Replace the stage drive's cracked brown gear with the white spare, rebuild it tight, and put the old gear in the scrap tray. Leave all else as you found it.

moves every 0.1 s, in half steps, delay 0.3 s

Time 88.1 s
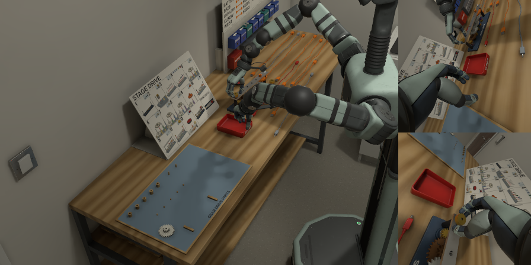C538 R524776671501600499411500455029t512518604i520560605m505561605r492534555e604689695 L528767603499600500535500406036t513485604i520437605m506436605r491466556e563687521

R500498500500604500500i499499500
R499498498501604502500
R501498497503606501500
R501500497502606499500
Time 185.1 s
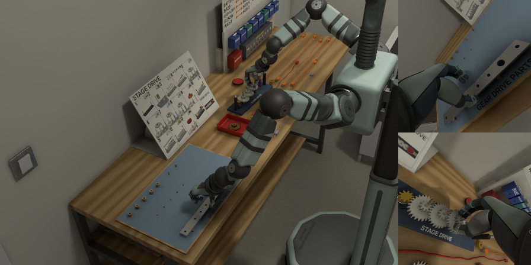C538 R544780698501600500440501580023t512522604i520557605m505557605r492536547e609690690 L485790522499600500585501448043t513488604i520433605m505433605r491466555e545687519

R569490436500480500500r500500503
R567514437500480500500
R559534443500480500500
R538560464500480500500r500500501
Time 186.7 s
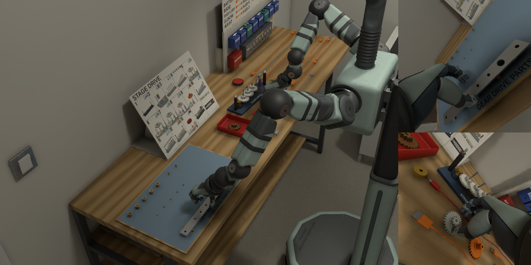C538 R564794678500600500419500558035t512516604i520563605m505563605r492534556e614693696 L486789522499600500585501448043t513488604i520433605m505433605r491466555e545687519

Ri500496500m500495500
R504500500t500504500i500496500m500495500
Rt500504500i500496500m500495500
Rt500504500i500496500m500497500
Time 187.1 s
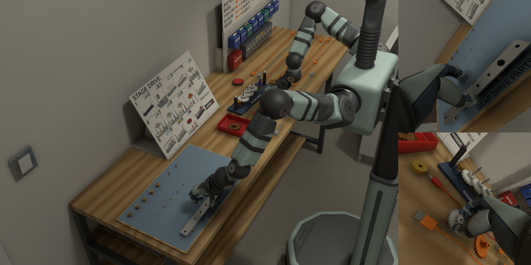C538 R564797678500600500421500561024t513521604i520558605m505557605r492534556e611696694 L485790522499600500585501448043t513488604i520433605m505433605r491466555e545687519

Rt500504500i500496500m500501500
Rt500504499i499499500m500498499
Rt501511497i499496499m500494498r500500498
R503502501t502518494i498493497m500490496
R503498501i499492497r500500497
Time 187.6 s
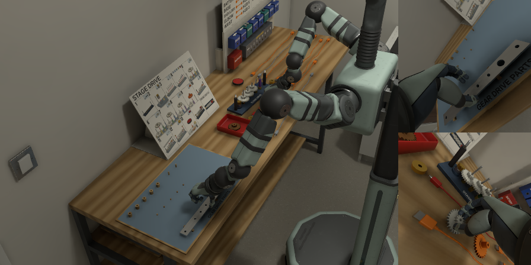C538 R564797678500600500421500561018t513523605i520554605m505554606r492534556e611696694 L485790522499600500585501448043t513488604i520433605m505433605r491466555e545687519

R503480501t502518493i499491497m500491496
R503456501t501514495i499493498m500493497r500500498
R503434501t500510497i499495499m500494498r500500498
R502420499r500500498
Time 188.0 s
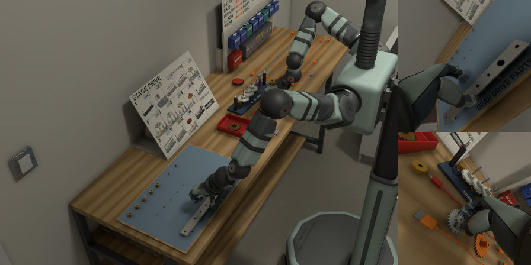C538 R564797678501600500421501561013t513526604i520553605m505552605r492534553e611696694 L485790522499600500585501448043t513488604i520433605m505433605r491466555e545687519

R502412499501502502500r500500498e539446493
R500414504r500500498
R489430528
R476446551r500501498
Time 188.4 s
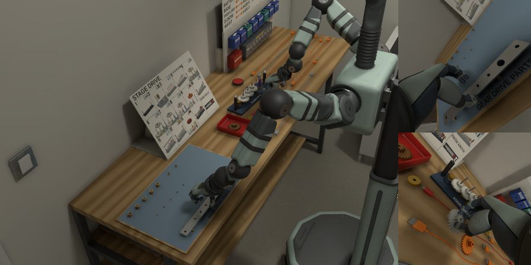C538 R564782678500600500421500561014t513526604i520553605m505552605r492534551e616686693 L486790522499600500585501448043t513488604i520433605m505433605r491466555e545687519

R465468574499502498500
R455488588
R453502591
R456508585r500501499
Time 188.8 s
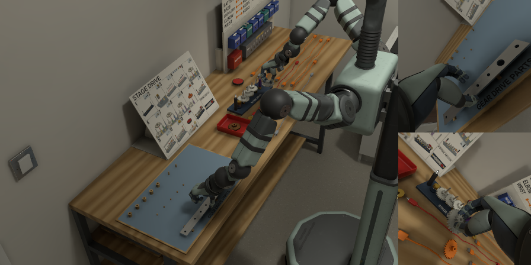C538 R560768685500600500421500562014t513526604i520553605m505552605r492534548e626679695 L486789522499600500585501448043t513488604i520433605m505433605r491466555e545687519

R475522554t500512496i498494498m500493497
R492532521501502502500t500511496m500494497
R502522504t500511497
R503506501
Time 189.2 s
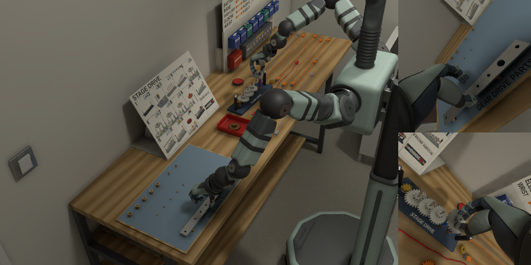C538 R550769704501600499422501562014t513526604i520553605m505552605r492535547e627684699 L485790522499600500585501448043t513488604i520433605m505433605r491466555e545687519

Ri499495498
hold
hold
R504504500499506503500e495510504
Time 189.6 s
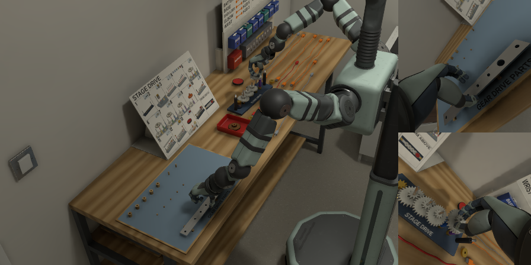C538 R549773705500600500422500563014t513526604i520553605m505551605r492536547e626687700 L485790522499600500585501448043t513488604i520433605m505433605r491466555e545687519

R504510500497512504500
R504514500498510501500
R502512499500506500500
R502508499
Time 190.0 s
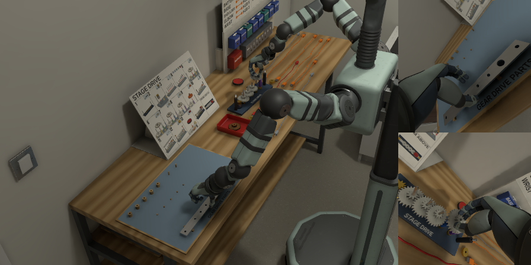C538 R550774705499600499424500565014t513526604i520553605m505551605r492536547e626687700 L485789522499600500585501448043t513488604i520433605m505433605r491466555e545687519

R503502501
hold
hold
R504510500497500499500t499511496m500495498
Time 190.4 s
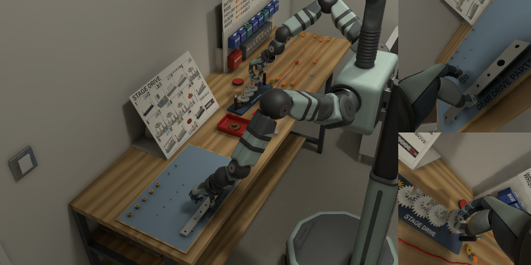C538 R549776705499600499427500568014t513526604i520553605m505551605r492536547e624689700 L485790522499600500585501448043t513488604i520433605m505433605r491466555e545687519

R503524501
R503528501497500499500
R503522501
R504512500
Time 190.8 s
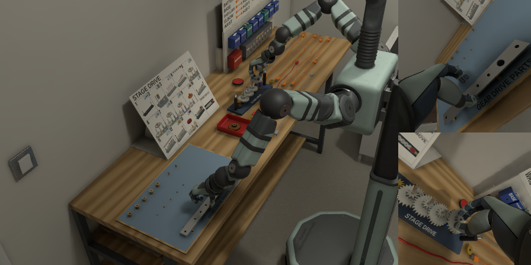C538 R550778705500600498427501568014t513526604i520553605m505552605r492536547e624689700 L486790522499600500585501448043t513488604i520433605m505433605r491466555e545687519

hold
hold
hold
Rt500508498i499496499m500496499
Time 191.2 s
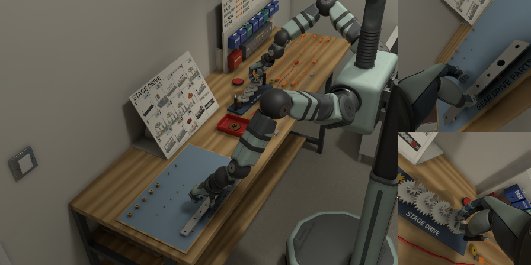C538 R550782705500600497427502568014t512526604i520553605m504552605r492536547e622692701 L485790522499600500585501448043t513488604i520433605m505433605r491466555e545687519

Rt500503500i500499500m500498500
Rt500499500i500501500m500501500
hold
Ri500501500m500501500
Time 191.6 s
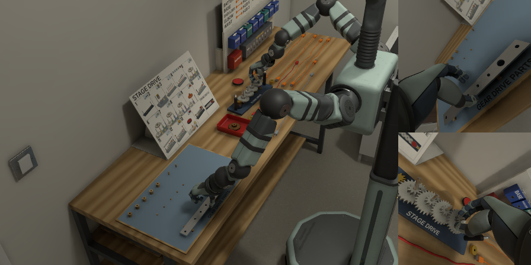C538 R550782705500600497427502568014t512526604i520553605m504552605r492536547e622692701 L485790522499600500585501448043t513488604i520433605m505433605r491466555e545687519

R503494501t500499500i500501500m500501500
R503474501t500497500i500503500m500503500
R508454498t500492500i500508500m500510500r500499502
R533450491502496499500i500508500m501509500r500499504
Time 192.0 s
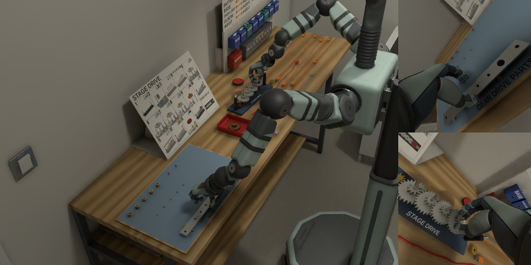C538 R550782705500600497427502568018t512524604i520555605m504553605r492536547e622692701 L485790522499600500585501448043t513488604i520433605m505433605r491466555e545687519

R564460485502492499500i500504500m501506500r500500505
R584476482500490500500r500499505e573486523
R594494479501490502500r500499504
R592512478503490501500r500499503
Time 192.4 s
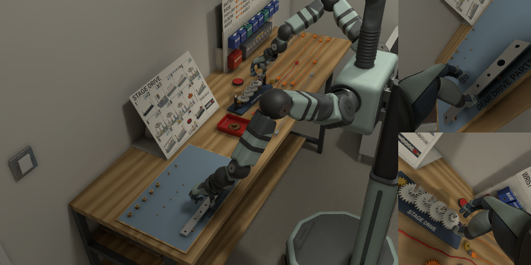C538 R554773704500600498426502567033t512517604i520562605m505562605r492535550e626687701 L485790522499600500585501448043t513488604i520433605m505433605r491466555e545687519

R581526479502490499500
R555550485501490497500r500500501
R528570493500492500500
R511574499500492500500
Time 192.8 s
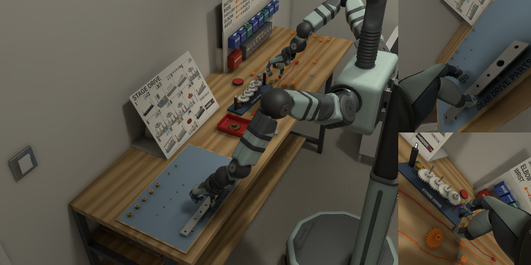C538 R573773699500600499421500561034t512516604i520562605m505563605r492534555e642685705 L486789522499600500585501448043t513488604i520433605m505433605r491466555e545687519

R504562500500494500500
R503534501
hold
hold
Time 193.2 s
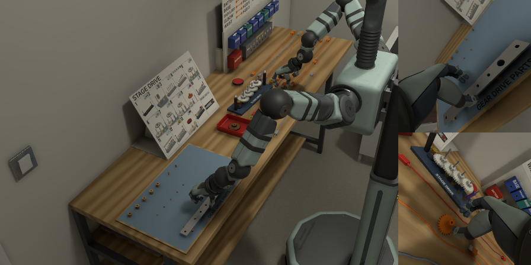C538 R578787698500600500417501556034t512516604i520562605m505563605r492534555e645693710 L485790522499600500585501448043t513488604i520433605m505433605r491466555e545687519

hold
hold
hold
R503510501t501503500i500498500m500497500e497512504
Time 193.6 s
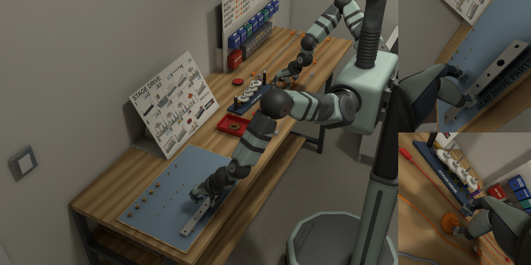C538 R578790697500600500417500555034t512516604i520562605m505563605r492534555e644696711 L486789522499600500585501448043t513488604i520433605m505433605r491466555e545687519

R503520501t501504500i500496500m500495500e496518506
R503524501e491518504
R503522501t500504500i500496500m500495500e491518504
R503514501i500496500m500495500
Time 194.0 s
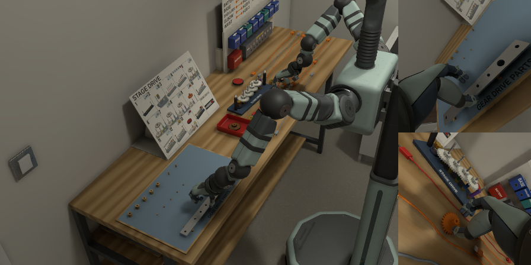C538 R578792697500600499417501555032t512517604i520561605m505561605r492534555e644697711 L485790522499600500585501448043t513488604i520433605m505433605r491466555e545687519

R503504501t500503500m500495500
Rt500503500i500496500m500495500
Rt500503500i500496500m500495500
Rt500503500i500496500m500495500
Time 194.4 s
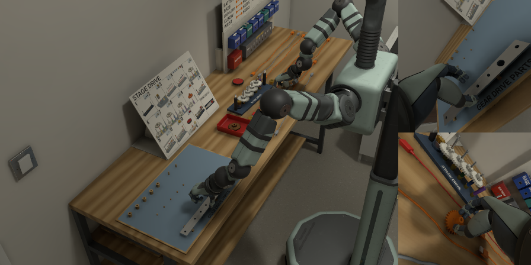C538 R578796698500600500417501555022t513521604i520556605m505555605r492534555e642700712 L485789522499600500585501448043t513488604i520433605m505433605r491466555e545687519

Rt500503500i500496500m500495500
Rt500503500i500496500m500495500
Rt500503500i500496500m500495500
Rt500504500i500496500m500495500
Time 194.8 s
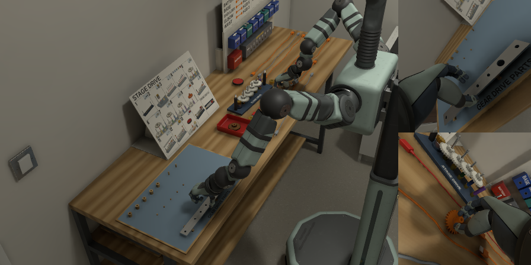C538 R578796698500600500417501555013t513524604i520552605m505549605r492534555e643700712 L486790522499600500585501448043t513488604i520433605m505433605r491466555e545687519

Rt500499500i500496500m500500499
Ri500495500
R502496499t500505499i499499500m500497499
R503480501t501513497i499498498m500493498r500500498
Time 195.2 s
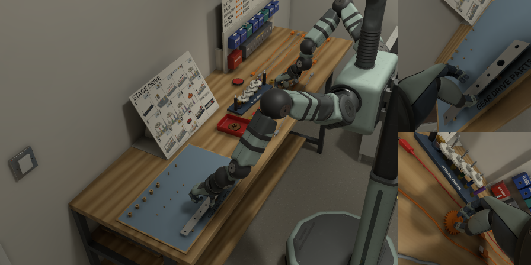C538 R578796698500600500417500555008t513525605i521547605m505545606r492534555e643700712 L486790522499600500585501448043t513488604i520433605m505433605r491466555e545687519

R503460501
R504438498t501512497i499496498m499493497r500500497
R504424498t500512496i498494498
R503418501r500500498
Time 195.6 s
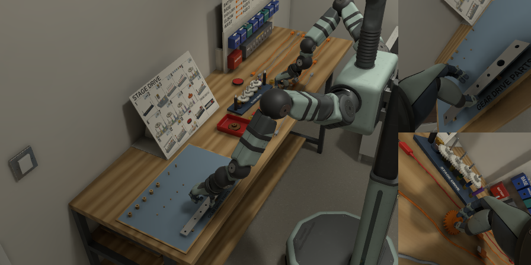C538 R578793698500600500417501555006t513527604i520547605m506544606r492534554e643699712 L485790522499600500585501448043t513488604i520433605m505433605r491466555e545687519

R497418504m499493496r500500498
R484426512r500500498
R463440524
R440464537t499511497r500500498e472494491
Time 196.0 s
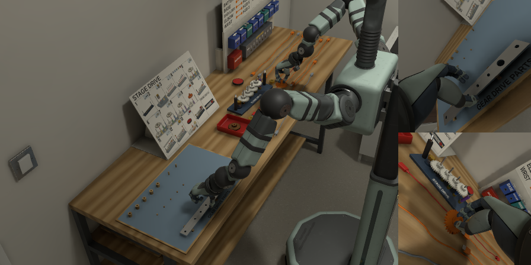C538 R578777698500600499417500555005t514528604i520547605m505544606r492534552e649690709 L486790522499600500585501448043t513488604i520433605m505433605r491466555e545687519

R423486548e449508495
R420502551
R428508548t499512496r500501499
R455522530t499514495m500493496r500501499
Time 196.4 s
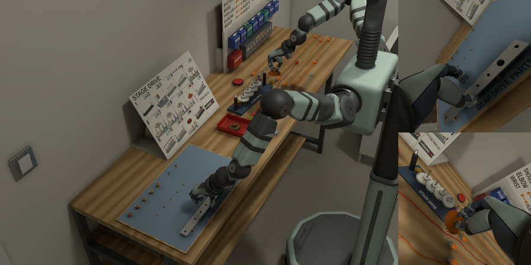C538 R568766704500600499417501556005t514528604i520547605m504543605r492534549e648684706 L486790522499600500585501448043t513488604i520433605m505433605r491466555e545687519

R484530512t499516494i499493497m500492495
R501522502t499513495m500492496r500501499
Rt498510497i499495498m500493497
hold
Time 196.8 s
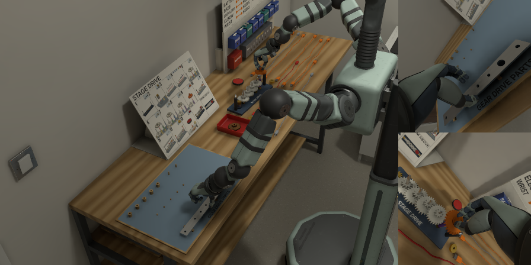C538 R555770712501600499417501555004t513528604i520547605m504544605r492535548e637687705 L485790522499600500585501448043t513488604i520433605m505433605r491466555e545687519

Rr500501499
R501500502503500501500t499512496
R501502502510504498500
R500504500515510495500
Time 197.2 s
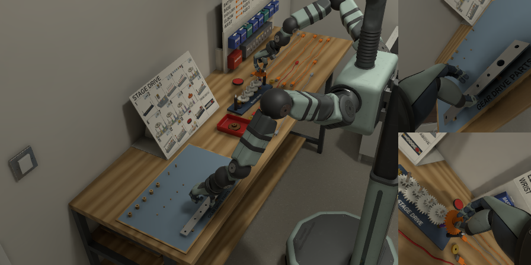C538 R555771712500600499417501555005t512527604i520546605m504544605r492536547e636689705 L486789522499600500585501448043t513488604i520433605m505433605r491466555e545687519

R501504497512510497500
R502504499
R504508500500502500500
R505512502500502500500
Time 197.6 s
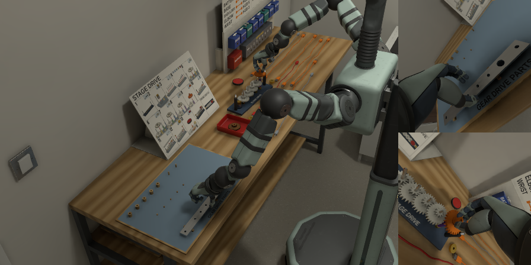C538 R555772712503600507419498559005t512527604i520546605m504544606r492537546e632687703 L486789522499600500585501448043t513488604i520433605m505433605r491466555e545687519

R503508501500502500500
hold
R502498499
hold
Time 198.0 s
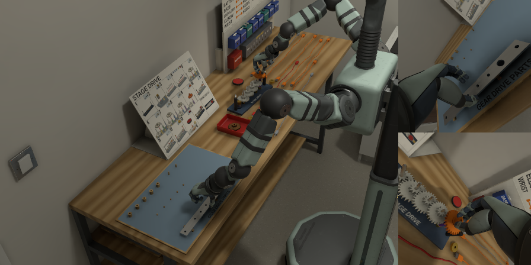C538 R555774712503600508420498561005t512527604i520546605m504544606r492537546e630688703 L486789522499600500585501448043t513488604i520433605m505433605r491466555e545687519

hold
hold
R503506501502502499500
R503514501502506499500t499511497i499496499m500492496
R502518499
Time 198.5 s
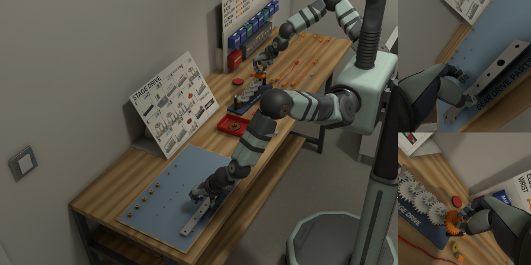C538 R555774712503600508421498561005t512527604i520546605m504544606r492537546e629688702 L485790522499600500585501448043t513488604i520433605m505433605r491466555e545687519

R503516501
R504508500
R504502500
hold
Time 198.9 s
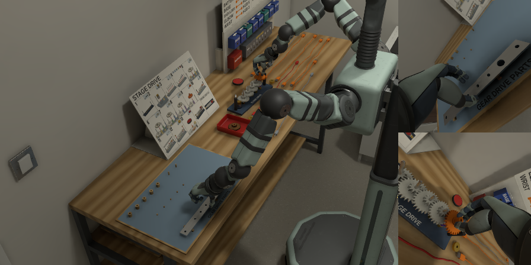C538 R555777712504600508422498563005t512527604i520546605m505544606r492537546e627689702 L485790522499600500585501448043t513488604i520433605m505433605r491466555e545687519

Rt499513496m500492495
Rt500510497i500497499m500494496 L503500501t500498500i500501500m500502500
Rt500503499i500499500m500498499 L504510503t500495500i500505500m500505500
Rt500499500i500501500m499500500 L504518503t500495500
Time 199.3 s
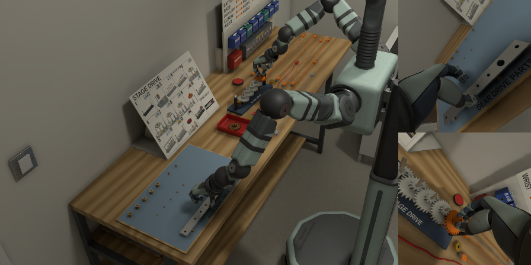C538 R555778712504600508422498563005t512527605i519546605m505544606r492537546e627690702 L486789522499600500585501448043t513488604i520433605m505433605r491466555e545687519

L504522500t500495500i500505500m500505500
Rt500499500i500501500m500501500 L503522501t500496500i500504500m500505500
Ri500501500m500501500 L503512501t500496500i500504500m500505500
R503494501t500497500i500504500m500503500 Lt500496500i500504500m500505500
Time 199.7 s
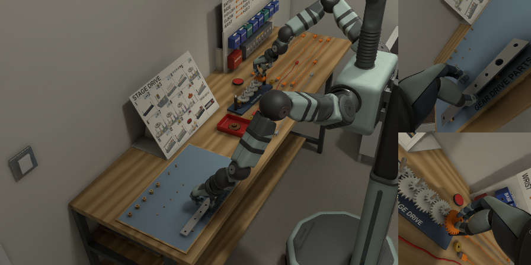C538 R555778712504600508422498563007t513526605i520547605m505545606r492537546e627690702 L486792523499600500585501448035t513485605i520437605m505437605r491466555e544689518

R503476501t500494500i500508500m500509500r500499503 L503498501t500496500i500504500m501500500
R508458503500496500500t500493500i500510500m500514499r500498505 Lt500501500i500504501m500499500
R529450510498486501500t500496500m500510500r500498506 Lt500497499i500499500m500502499
R555454523495476503500t500499500r500499505e598496533 Lt501491498i499502499m500505499r500500499
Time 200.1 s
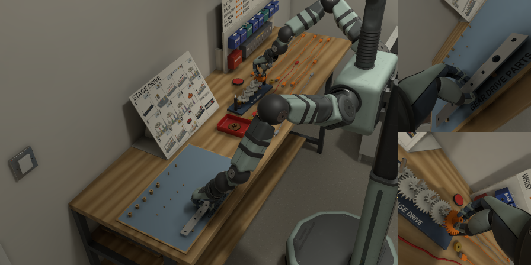C538 R555778712504600508422498563010t512524605i520549605m505546606r492537546e627689702 L486795523499600500585501448026t513481605i520442605m505442605r491466555e543691517

R579470531493472503500t500501500r500499504e622516542 Lt501486497i499504498m500507498r500500497
R592488536492472502500m501500500e628532536 Li499506499
R595498537494474501500e628544527 Lm499507498
R594500535494476501500r500500501 L502494499r500500498
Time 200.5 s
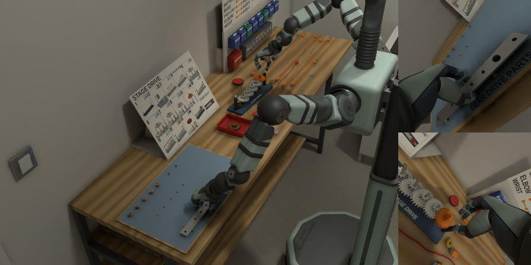C538 R560768714502600507416498555027t512519605i520558605m505558606r492534553e640686705 L486795523500600501585501448025t513480604i520442605m505442605r491466555e543691517

R583500529494478501500 L502476499500502500500r500500498
R567500524496482500500 L502452499r500500498
R538500515497488499500 L500428500
R514500507 L501414502i500506498r500499498
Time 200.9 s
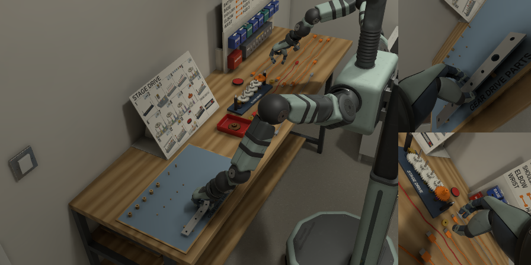C538 R580767722500600502407499538026t512520605i520559605m506558606r492534555e668695711 L486795523499600500585501448024t513479604i520443605m505443605r491466552e543691517

L503410505
L507414514500502500500
L517438545t500487497r500499498e518452556
L529464579500502500500
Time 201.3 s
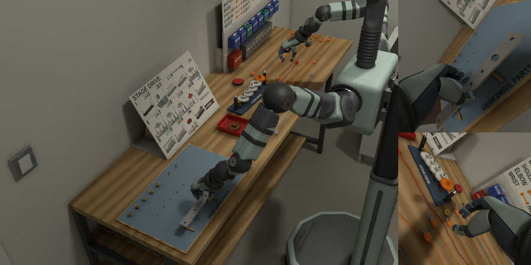C538 R589767725500600499404500529026t512520605i520559605m506558606r492534555e679702711 L486781523499600500585501447024t513479604i520443605m505443605r491466550e547681521

L534486599
L535494605500502500500
L536498603
L536498603
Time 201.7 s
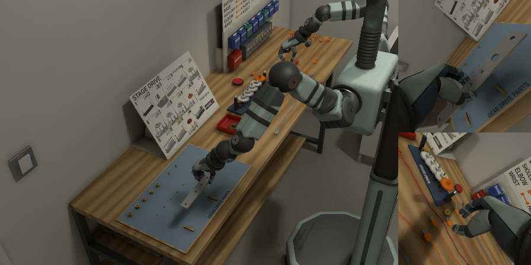C538 R589767725500600500404500529026t512520605i520559605m506558606r492534555e679702711 L489768532499600500584501446023t513479604i520443605m505443605r491464548e552670531

L536498603500502500500
L536498604
L536498607502502499500
L535498605502502499500
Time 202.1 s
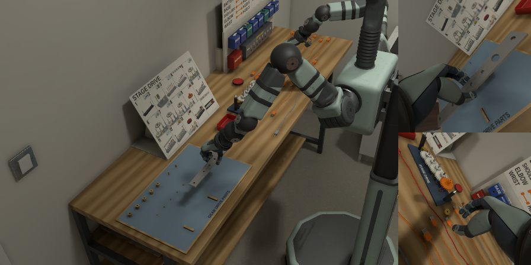C538 R588767725500600499404500529026t512520605i520559605m506558606r492534555e679702711 L497768555499600500584500445023t512479604i520443605m505443605r491464547e555664546

L534498604500502500500
L535498601500502500500
L536498603
L536498603e537504573
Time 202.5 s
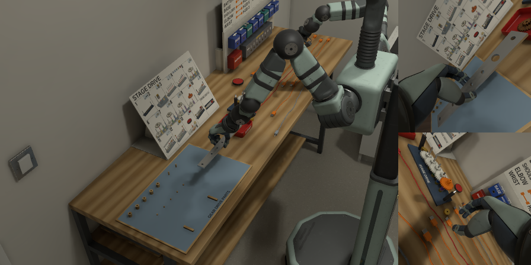C538 R588767725500600499404500529026t512520605i520559605m506558606r492534555e679702711 L504768578500600500583500444023t512479604i520443605m505443605r491464547e559661562

L534498604500502500500e539506568
L534498604e535508554
L535500601500502500500e522506532
L534498599e505506515
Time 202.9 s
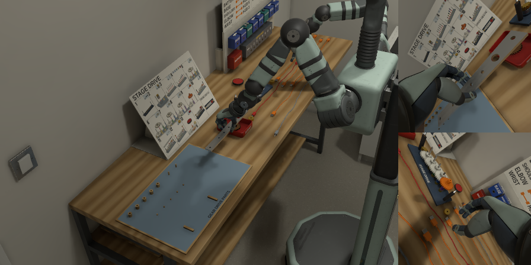C538 R589767725500600499404500529026t512520605i520559605m506558606r492534555e679702711 L512768601500600500582500443023t512479604i520443605m505443605r491464547e567661579

L532498600503502501500e493510512
L533500602e485516514
L534498604500502500500e483524521
L536498604500502500500e486528531
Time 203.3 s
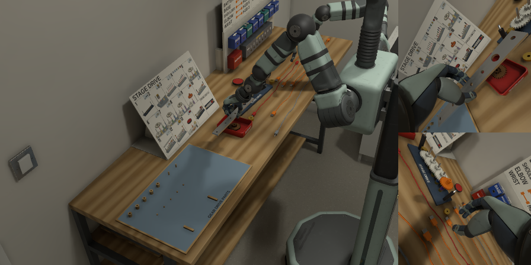C538 R589768725500600499404500529026t512520605i520559605m506558606r492534555e679702711 L520768624500600499581499442023t512479604i520443605m505443605r491464547e573662587

L536498604e482534537
R503498496 L534498604501502502500e485540543
L532498600e488546545
L535498601500502500500e487554548
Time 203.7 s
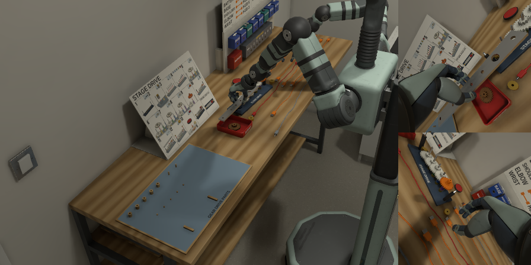C538 R589768725500600499404500529026t512520605i520559605m506558606r492534555e679702711 L527768646500600500581500441023t512479604i520443605m505443605r491464547e570666591

L535498601e489562552
L530498586502502499500e499558549
L515498541e504532527
L504496509e502512510
